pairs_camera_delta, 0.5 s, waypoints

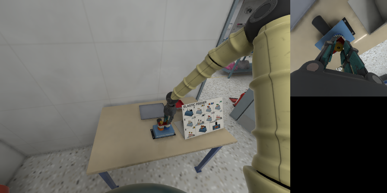R 187 196 795, 0 81 59, 71 41 -57, 23. Camera 785, 0 -81 -59

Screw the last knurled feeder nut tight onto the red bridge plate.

position x=-1 y=-6 z=-5 rotation rx=+0.0 ry=+0.7 rz=+0.6 grip=+10
